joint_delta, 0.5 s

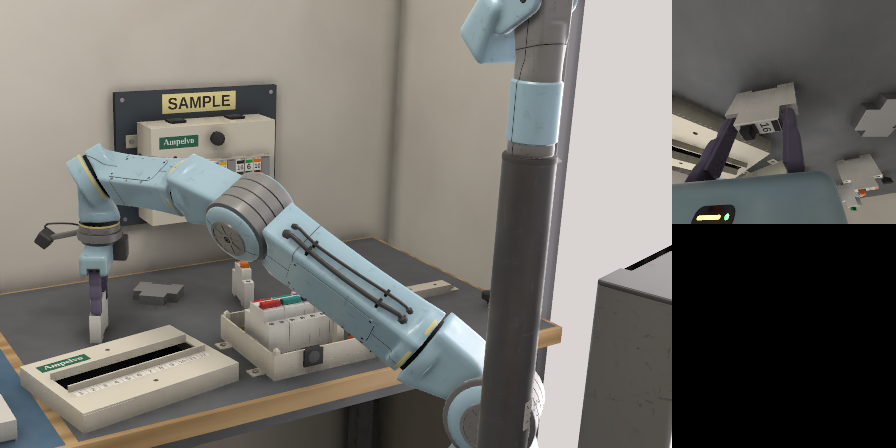R joints -23 55 -31 46 -6 101 102, 719 136 64, 0 0 -100, 73 -68 0, 54. Torso joints 393. Base. Camera -511 980 621, 63 -72 -28, -75 -66 4

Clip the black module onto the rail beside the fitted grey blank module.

R498498500506502495502484 B500500500
